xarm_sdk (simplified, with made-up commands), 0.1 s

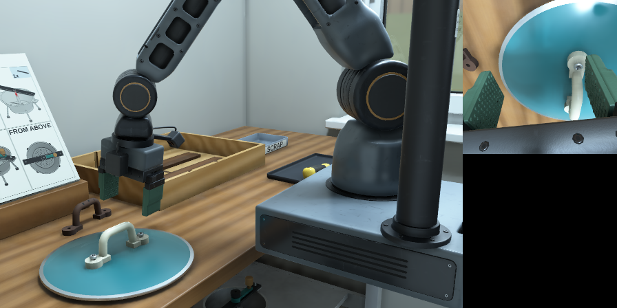R 398 259 85, 14 2 -99, -98 -11 -14, 84. Base. Camera -207 797 368, 56 -79 -25, -81 -58 -1
arm.set_servo_cartesian([397.6, 259.3, 85.0, -172.1, 0.5, -83.7])
arm.set_gripper_position(764)
base.move(0.0, 0.0, 0.0)

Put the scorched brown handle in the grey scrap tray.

arm.set_servo_cartesian([424.7, 254.9, 85.7, -168.4, -4.7, -59.8])
